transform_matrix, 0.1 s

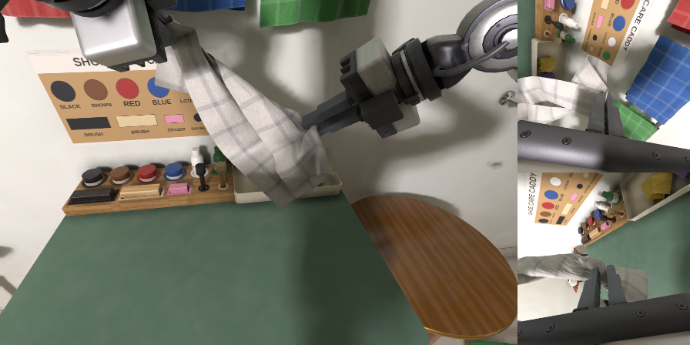R 445 -155 1098, 45 64 -63, -3 -69 -72, 12. L 469 37 1220, 87 -21 -45, 48 11 87, 2. Base. Head -10 37. Camera 126 -15 1265, 79 -14 -60, -17 -98 0
right matrix: 0.892 -0.034 0.451 0.445 -0.348 -0.689 0.636 -0.155 0.289 -0.724 -0.627 1.098; gripper: 0.012
left matrix: 0.136 0.475 0.869 0.469 0.971 0.110 -0.212 0.037 -0.197 0.873 -0.446 1.220; gripper: 0.002
base: 0.000 0.000 0.000
head: -0.174 0.646

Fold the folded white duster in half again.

right matrix: 0.892 -0.034 0.451 0.446 -0.348 -0.690 0.635 -0.147 0.289 -0.723 -0.627 1.090; gripper: 0.010
left matrix: 0.091 0.481 0.872 0.463 0.990 0.052 -0.132 0.038 -0.109 0.875 -0.471 1.220; gripper: 0.003
